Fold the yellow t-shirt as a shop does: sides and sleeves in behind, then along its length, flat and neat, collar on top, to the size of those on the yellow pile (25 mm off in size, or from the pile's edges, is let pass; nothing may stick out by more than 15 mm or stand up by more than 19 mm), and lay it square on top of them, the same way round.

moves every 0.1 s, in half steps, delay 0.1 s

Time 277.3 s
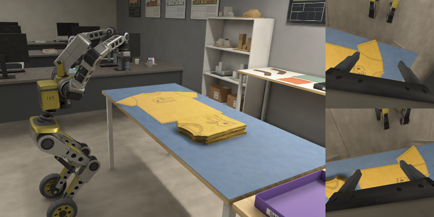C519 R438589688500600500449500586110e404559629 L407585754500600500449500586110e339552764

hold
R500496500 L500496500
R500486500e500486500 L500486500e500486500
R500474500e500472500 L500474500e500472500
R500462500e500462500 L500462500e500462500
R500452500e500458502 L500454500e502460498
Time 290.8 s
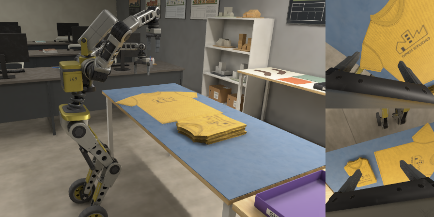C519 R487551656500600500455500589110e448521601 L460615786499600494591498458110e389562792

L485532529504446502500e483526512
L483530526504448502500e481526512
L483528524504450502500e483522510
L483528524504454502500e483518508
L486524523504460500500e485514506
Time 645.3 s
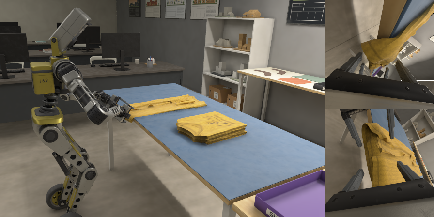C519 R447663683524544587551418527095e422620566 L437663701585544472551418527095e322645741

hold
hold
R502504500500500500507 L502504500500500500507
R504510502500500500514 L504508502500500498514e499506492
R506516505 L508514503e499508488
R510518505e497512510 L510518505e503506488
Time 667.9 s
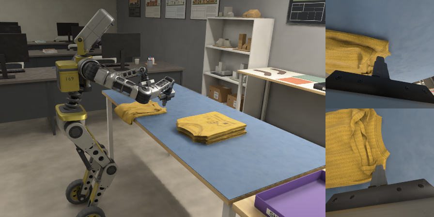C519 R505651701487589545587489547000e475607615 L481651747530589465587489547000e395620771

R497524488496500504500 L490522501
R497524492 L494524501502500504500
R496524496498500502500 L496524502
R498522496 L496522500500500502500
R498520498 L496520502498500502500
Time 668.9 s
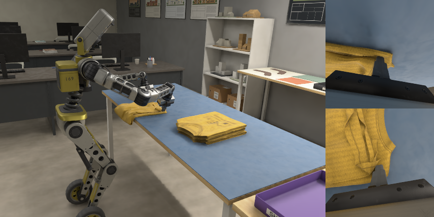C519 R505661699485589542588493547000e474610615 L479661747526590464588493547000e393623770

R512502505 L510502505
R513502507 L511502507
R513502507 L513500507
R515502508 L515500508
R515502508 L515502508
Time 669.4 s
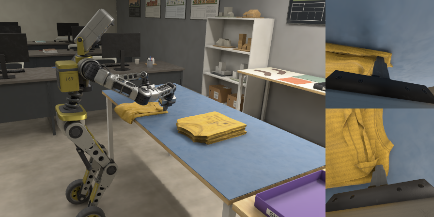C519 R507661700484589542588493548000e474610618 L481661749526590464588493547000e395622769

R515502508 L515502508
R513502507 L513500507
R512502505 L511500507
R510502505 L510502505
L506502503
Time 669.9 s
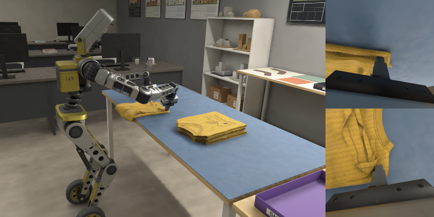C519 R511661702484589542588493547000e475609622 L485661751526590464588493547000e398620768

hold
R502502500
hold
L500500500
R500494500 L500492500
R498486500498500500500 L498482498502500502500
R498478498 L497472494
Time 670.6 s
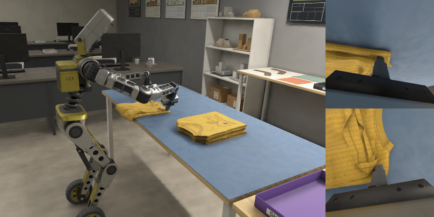C519 R511660702484590542588493547000e475609623 L485660751526590465588493547000e399619768

R496474498498500498500 L497468492502500500500
R492474497496500498500 L495470487504500502500
R486478499494500499500 L496472483504500504500
R482480498494502499500 L497474474504500504500
R476480497492502499500 L498474464506500505500
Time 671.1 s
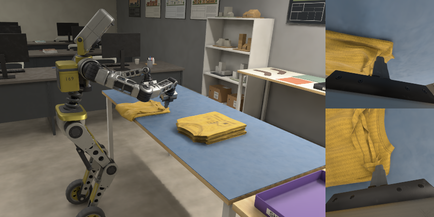C519 R509653702486591538588494547000e476606621 L484651747524591467588494547000e400617769

R470482497490500499500 L497476453507500507500
R466486500488500497500 L497480451507500507500
R466494500488500499500 L497488451505500507500
R466500500490500499500 L495496451505498509500
R466506502490500499500 L491504451505498509500
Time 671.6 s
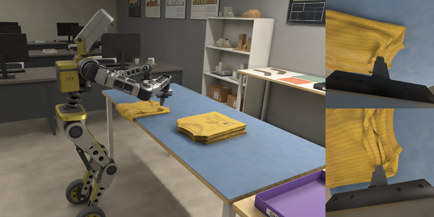C519 R500650701488595529588497547000e477604620 L483646735519594473588496547000e405615766

R468510503490500499500 L489508451505500507500
R476512503490500499500 L490514459505502507500
R484516502492500499500 L491518469505500507500
R492520503 L496520479504500504500
R496524502 L497522488502500502500
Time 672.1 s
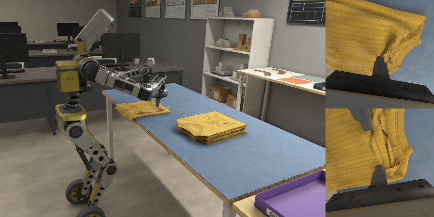C519 R494653702489597522588499547000e477605622 L481650724512597478588499548000e409616760

R498524502 L500524496502500502500
R498520502 L500524500
R504512502 L506516503
R512506505 L512508505
R517502510 L517504508
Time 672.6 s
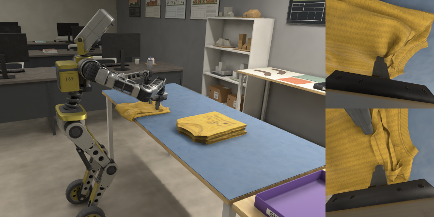C519 R494658703489597522588500547000e476607622 L482655723511597479588500547000e409617758

R521502510 L521504512
R523502510 L525504515
R523502512 L527504513
R525504513 L527506513
R525504515500500500500 L527508515
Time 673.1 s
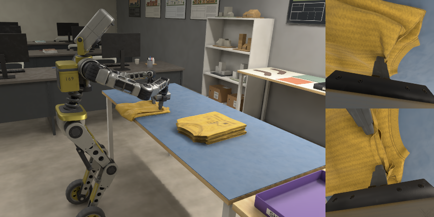C519 R500659706489597522588500547000e476606627 L488656727511597479588500547000e412614756

R525504515 L527510515
R525504513 L527510515
R525504513 L525512513
R523502512 L525510513
R521500510 L523506512
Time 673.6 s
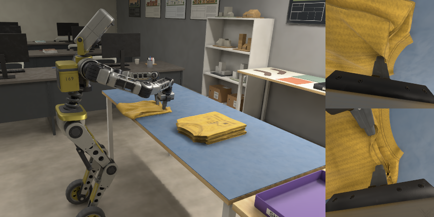C519 R506660709488597521588500547000e476604635 L495659730511597479588500547000e417610752

R519498508 L521502512
R515494508 L517496508
R511488507 L512490505
R508484505502500500500 L505484507498500496500
R504480500506500499500 L499480508497500494500
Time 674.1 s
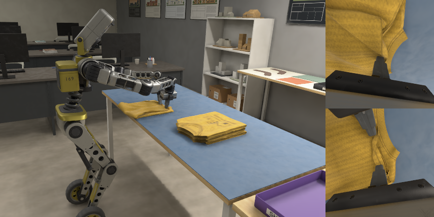C519 R510658712489597522588500547000e476602640 L499658733511597479588500547000e421605748

R505474494508500499500 L495474512497500492500
R505470492510500499500 L493466511495500489500
R503466492512500497500 L490464515495500489500e474518533
R499466490513498495500 L484464516497500488500
R498468486513498495500 L480468514497502488500
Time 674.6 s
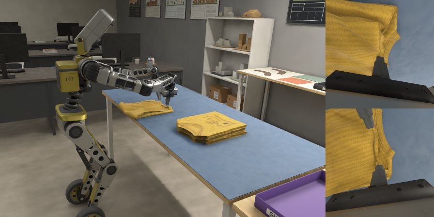C519 R511650710490595531588494547000e477601634 L497650736520595475588493547000e416608756

R494472483513500495500 L478472514497502488500
R492478485510500497500 L479478510497500492500
R493484487506500499500 L483484506497500494500
R497490494504500498500 L492492503
hold
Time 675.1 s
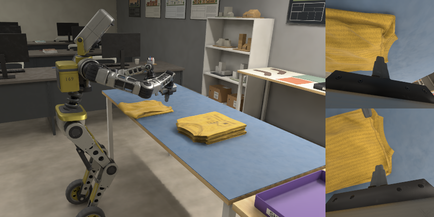C519 R510643706494592539587486547000e478602623 L492644739529592473587486547000e408613764

L500498500
hold
B498500500
B491500500
B479500500
B464500500
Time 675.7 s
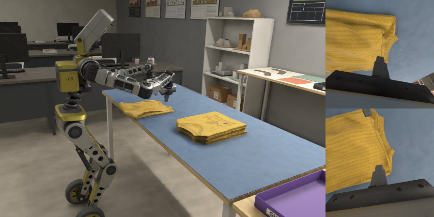C519 R509644706494592539587486547000e477602621 L491644739529592473587487547000e406613764

B452500500
B445500500
B443500500
B445500500
B451500500
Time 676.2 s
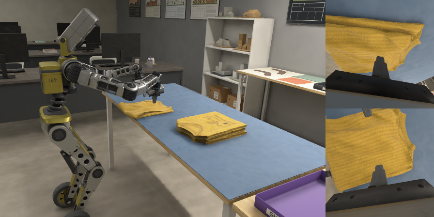C519 R486643694494592539587486547000e454602610 L468643727529592473587486547000e384613752

B462500500
B476500500
B490500500
L502504502500500500500
hold
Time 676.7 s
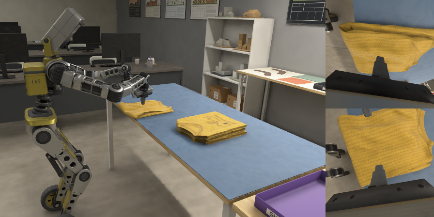C519 R470643685494592539587486547000e438602601 L452643718529592473587486547000e368613744

hold
hold
hold
hold
R497502494502500498500 L494500497500500498500
R493506487504500496500 L487500495501500494510
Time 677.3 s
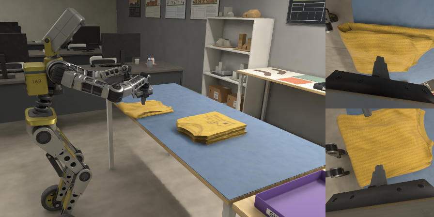C519 R470643686494592539587486547000e438602602 L452643719529592473587486547000e368613744

R494510483507500495500 L483500494501500492507
R492510483507498493500 L481500494501502492500
R490516481507498491500 L481500494501502492500
R490520481509500491500 L477500491501502490508
R490524483511500491500 L473498489501502488500
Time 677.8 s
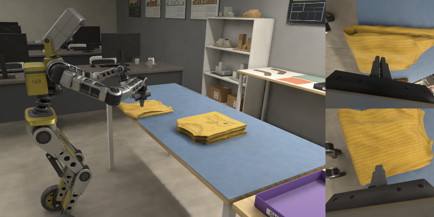C519 R468646681499590544586478547000e436604593 L448643717535590474586480546004e362617747

R490524485509500491500 L473498487499502488506
R489526487509498491500 L473500487499502486500
R489530491507498493500 L473500487501502486507
R493530493505500494500 L473498485501502486500
R495530493505500494500 L474498483502502484508
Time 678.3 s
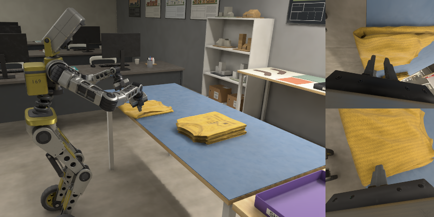C519 R465653677506585552583467545000e432609583 L440643714546585474584468544025e352623751

R494528495504500496500 L473500485502502484500
R494522497504500496500 L476500483502502484508
R496512498 L478500484502502484500
R494504497 L478502484502502482510
R492504495 L480506484502502482500
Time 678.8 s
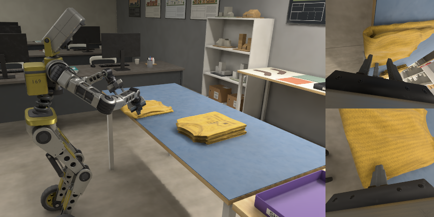C519 R464659676509583555582462543000e430611580 L434643709558578475579455542041e342628753

R491504493 L482508482504502484509
R487504493 L484510482504502484500
R485504492 L486510482502502484508
R485504490 L488510485501502486500
R485504490 L489508487503502488507
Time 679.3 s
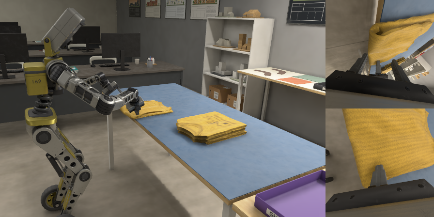C519 R461659675510583555582462543000e429611578 L429645705569568475571442540068e332633752

R485504492 L491508487503502488500
R485504492 L491508487501502490505
R487504493 L493506489501500492500
R490504495 L495504493501500494500
R494504495 L496504496500500496500
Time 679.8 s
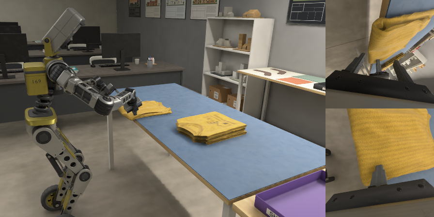C519 R458659673509583555582462543000e428611575 L426647701575561476566434537080e326636750

hold
hold
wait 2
L502500500
L504500500
hold
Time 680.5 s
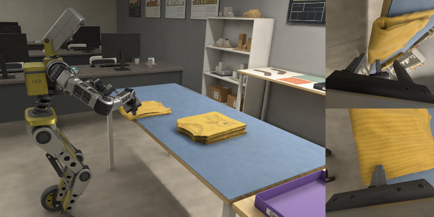C519 R457659673509583555582462543000e428611574 L426647701576560476564433537080e325636750

hold
hold
R500496500
R498486500
R498480500
R498476500500500498500
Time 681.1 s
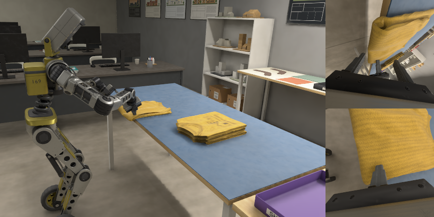C519 R457658673509583555582462543000e428611574 L426647701576560476564433537080e326636750

R498476500
R496474502502500498510
R492474501504498496507
R490476499507496495511
R486476499511496493500
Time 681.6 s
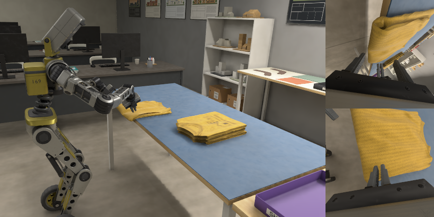C519 R456651673511582556581460543004e429608573 L426647701576560476564433537080e326636750

R480476500511498493517
R478478498511498493500
R476480497511496493516
R476484497511496491500 L500504502500502498500
R474490499513496491514 L500508502500502496504
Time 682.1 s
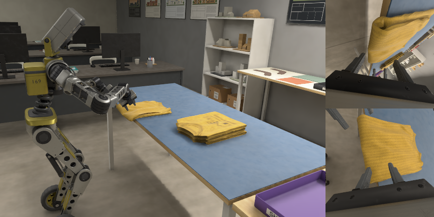C519 R451645672514575564576450541050e426607567 L426647701576560476564433537080e326636750

R472498503513494491500 L500512500500502496500
R474504503513494491514 L500514500502502496500
R475512505513494491500 L502516500501502494500
R477518506513494491508 L502518500501502494505e488500503
R481522506511494491500 L502518500501504492500
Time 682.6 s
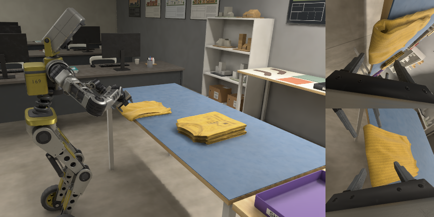C519 R444645673517566574570439538078e422608561 L426651701578557475562430535084e323637749

R489522505511494491504 L502518500501504492500
R496526502511494491500 L502520500501504492500
R500528500511494491500 L502518502501504492505
R504530502511494491500 L504518502501504492500
R506530503509496491504 L504518500501504490500
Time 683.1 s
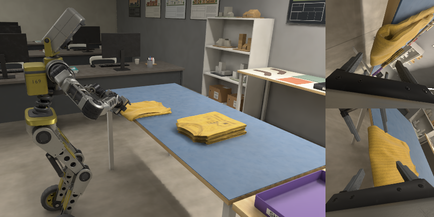C519 R441651674518556581562430535090e418611559 L427656701581551472558426533094e319637750

R504530502509496491500 L504516500501504490500
R504528502509496493500 L504514502501504492504
R508522501509498493500 L508514505503502494500e495508489
R508520503507498493504 L512514505503500494500e498512484
R512516505505498494500 L515512508500500496500e503510488
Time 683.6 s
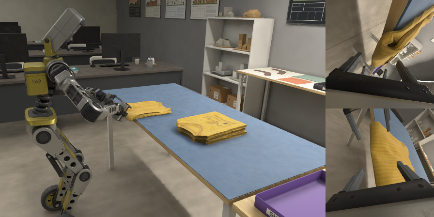C519 R442659674519547586555422530094e416614559 L428660702584545470553421529098e317638748

R517512510502498496500 L517510510500502496500e507506493
R519512510502498496500 L517506510e510502497
R519510510 L517506510500500498500e512498501
R519508510502500498500 L515506508500500496500e512496503
R517504510502500498500 L512504505
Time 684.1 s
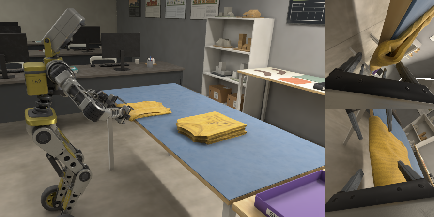C519 R447662677519543588551419529098e419614563 L433663704585543470551419529098e319640747

R510502505 L506502505
R504502500
hold
hold
hold
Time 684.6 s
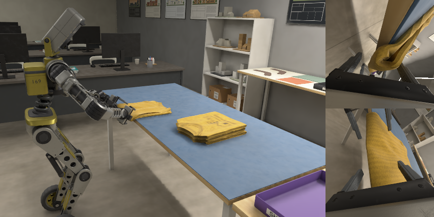C519 R449663678519542589550418528098e421614564 L434663705586542470550418528098e320639747

hold
hold
R500500502
hold
R500500500
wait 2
R506500503 L506500503
R512500505 L512500505
R517500510 L517500508
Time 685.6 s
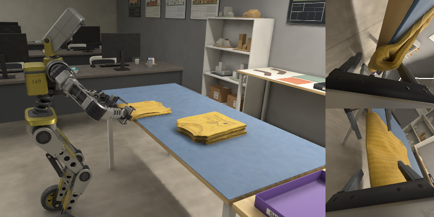C519 R449663678519542589550418528098e421614565 L435663705586542470550418528098e320639747

R519500512 L519500510
R519498510 L519498510
R515496508500500500491 L515496510500500500491
R508492503 L508492505
R502488500500500500482 L502488500502500500486
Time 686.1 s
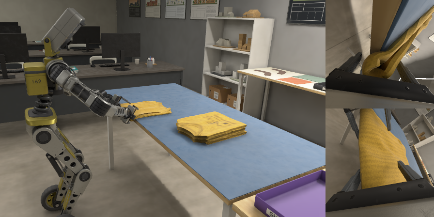C519 R454663681519542589550418528093e425610569 L439663707586542470550418528089e324638748

R496484498 L496484498
R494482497500500500486 L492482495500500500490
R492482495 L492482495500500500486
R496478498502500498487 L494482497500500500484
R494484497 L494484497
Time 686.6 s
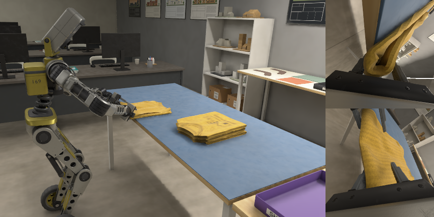C519 R453659680519542589551418528061e424609567 L439659707586542470550418528061e324638749

R498482498500500498488 L494486497500500500490
R496494498500500500500 L496494498500500500489
R494500497500500500491 L496500498500500500490
R494504497 L496504498e498496504
R494506497500500500490 L494506497500500500490
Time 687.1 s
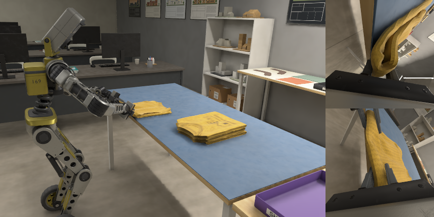C519 R452656680519542589550418528029e423610565 L437656706586542470550418528029e323638748

R494508497 L494508497
R496508498500500500491 L494508495500500500490
R494508497500500500491 L494508495500500500490
R494508497500500500494 L496508498500500500494
R496504500500500500494 L498504500500500500494
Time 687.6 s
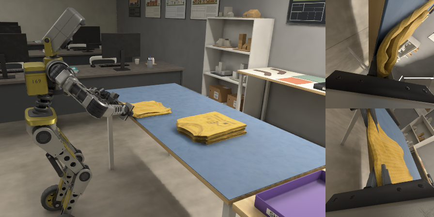C519 R450658679519542589550418528012e422611564 L436658705586542470550418528011e322638748

R500502500
hold
hold
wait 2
R500496500500500502500 L500496500498500502500
R502492500498500504500 L502490500498500504500
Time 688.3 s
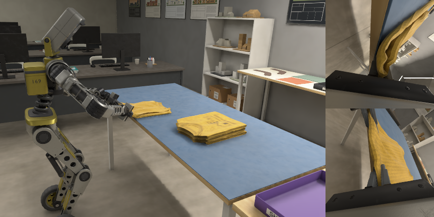C519 R450658679519542589550418528008e422611564 L436659705586542470550418528009e321638748

R504488502497500506500 L504486502497500506500
R504486502497500508500 L504486502497500506500
R506484503495500508500 L504486502497500508500
R506482503495500506500e519468506 L506482503495500508500
R506480503495500508500e519468508 L506480503495500508500
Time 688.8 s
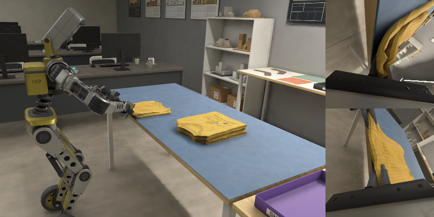C519 R451655679517546587555422531008e425607565 L437655706583546469555422530009e324637750

R508480503495500510500 L508480505495500508500
R506480505495500510500 L508480505495502510500
R508478505495500508500 L508478505495502510500
R508476505495498510500 L508476503495500510500e523482514
R508474505495498512500 L510476503493500511500
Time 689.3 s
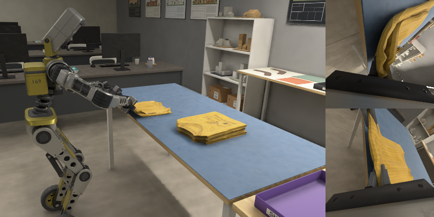C519 R453649680513551585561428534008e429600567 L438649707579551466561428534009e329633753

R510474505495500512500 L510476505493500511500
R511474507495500512500 L510472505493500511500
R513472507493500511500 L511472507493500511500
R515472508493500511500 L513472507495500513500
R515472508493502513500 L515470508495500513500
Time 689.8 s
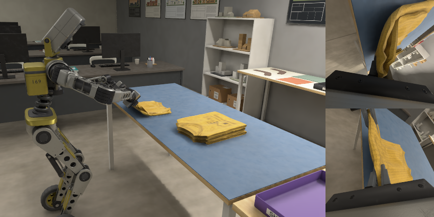C519 R456642682506557582568438538008e431595569 L441642708573557463568437538009e335629755

R515470508493500513500 L515470508493500513500
R515470508493500513500 L515470510491500513500
R515468510493500513500 L517468510493500513500
R517466510493500513500e514480524 L517466510493500513500
R517466510493500513500 L517466510493500513500
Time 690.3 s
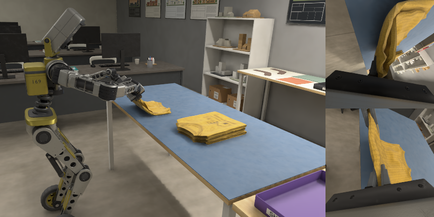C519 R460633684499563578575449542008e434592574 L446633711566563459575449542009e344623756

R517466510493500513500 L515466510493500513500
R517464510493500513500 L515464510493500513500
R517462508493500511500 L517462510493500513500
R515462508493500511500 L515462510495500513500
R517460510495502512500 L515462508495500512500
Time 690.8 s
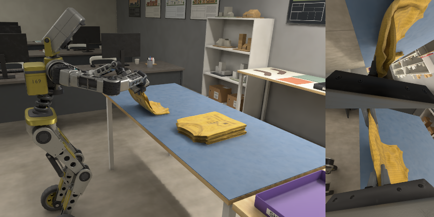C519 R465624687491568573580462545008e438587581 L450624714558567454581462545009e353615756

R517458510495500510500 L517460510495500510500
R517458510495500510500 L517458510495500510500
R517458510495500510500 L517456510495500510500
R517456510495500510500 L517456510493500509500
R517454510495500510500 L517456510495498510500
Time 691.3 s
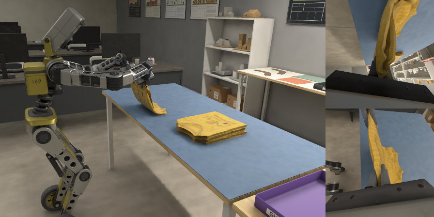C519 R470612689484570570584472547008e440583589 L455612716551570451584472547009e362606754

R515456510495500508500 L515456508495500510500
R511456507495500508500 L511456507495500508500
R510456505495500508500 L509454507495500508500
R508456503495500508500 L506454505497500508500
R504456502495500508500 L504456500497500508500
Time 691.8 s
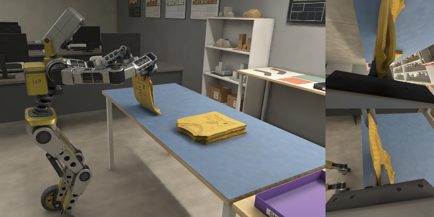C519 R473600691479572567585480548008e441576598 L458600718546572447586481548009e369596752

R500456500495502508500 L502456500495500508500
R500456500495502506500 L500454500495500506500
R500454500497500506500 L498454500497498506500
R498456500497500506500 L498456500497500506500
R498458500497500506500 L498458500497500506500
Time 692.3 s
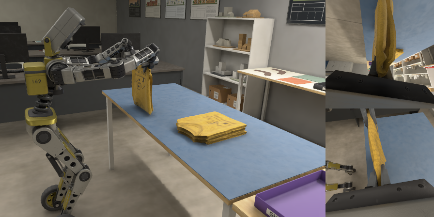C519 R473588692475572564587487548008e441570605 L459588718542573445586487549009e373586749

R500458500497500506500 L498458500497500506500
R498460502497500506500 L498460500497500506500
R498460500498500504500 L498462500498500504500
R498462500498500504500 L498462500498500504500
R496464500498500504500 L496464500498500504500
